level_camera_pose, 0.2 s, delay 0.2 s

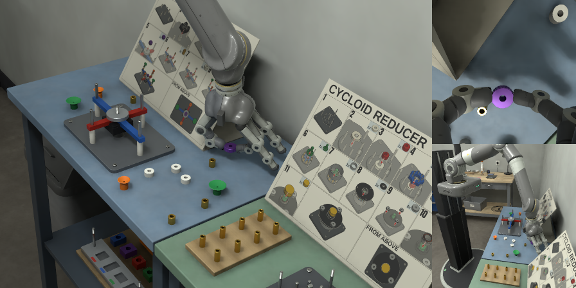R 83 928 1390, 10 99 12, 94 -5 -34, 25, tips 0 -27 157, 30 113 166, 0 21 160, -30 113 167. Camera 962, 3 55 83, 100 -5 0
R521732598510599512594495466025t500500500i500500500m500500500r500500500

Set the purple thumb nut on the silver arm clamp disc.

R502719604510599512595495469009t500506498i500487508m500491497r500489506
